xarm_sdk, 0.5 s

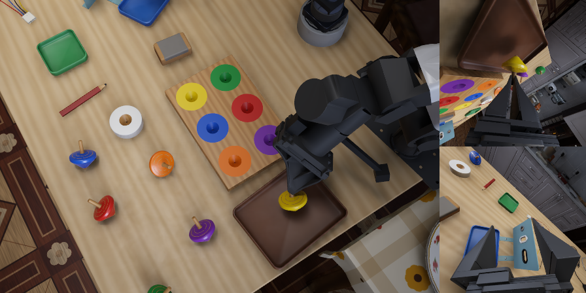R 264 -311 131, 91 2 -41, 32 -67 67, 75. L 312 230 75, 66 -12 -74, 69 48 54, 6. Camera 534 305 813, -22 -27 -94, -76 65 -1
right.set_servo_cartesian([263.9, -311.2, 130.9, 121.7, -38.0, 70.6])
right.set_gripper_position(850)
left.set_servo_cartesian([312.4, 229.9, 74.5, 143.8, 23.7, 108.5])
left.set_gripper_position(63)

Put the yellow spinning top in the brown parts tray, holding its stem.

left.set_servo_cartesian([314.3, 235.8, 47.2, 142.8, 21.6, 109.1])
left.set_gripper_position(0)
